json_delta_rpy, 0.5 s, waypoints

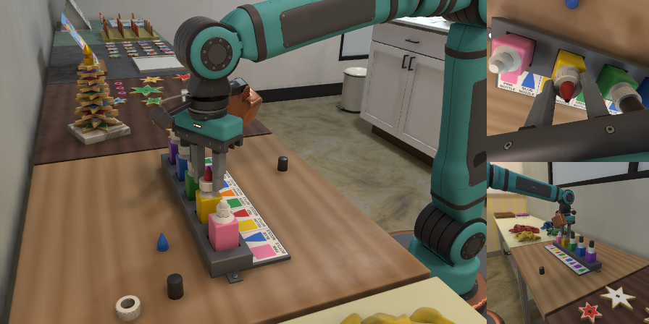R 695 188 107, 1 0 -100, 71 -70 1, 32. Base. Camera 717 821 454, -11 -89 -44, -99 12 2

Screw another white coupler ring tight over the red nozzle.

{"arm": {"position": {"x": 0.8, "y": -0.4, "z": -0.6}, "rotation": {"roll": 0.0, "pitch": 0.4, "yaw": 13.1}, "grip": 0.39}}
